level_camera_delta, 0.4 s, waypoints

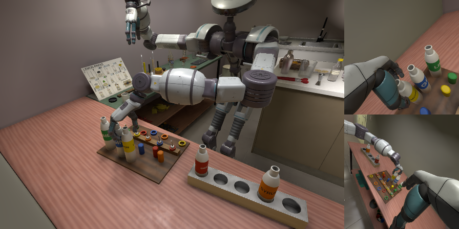R -229 161 1161, 0 100 0, -11 0 -99, 119, tips 21 -14 152, 30 130 154, 6 130 155. L -236 495 664, 0 100 0, 83 0 56, 65, tips 22 -15 153, 34 -101 155, 9 -101 155. Base. Camera 677, -2 52 85, 100 4 0

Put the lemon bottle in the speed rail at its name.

R501500500t500500500i500500500 L500539500500500500499t500500500i500500500m500500500 B500500500
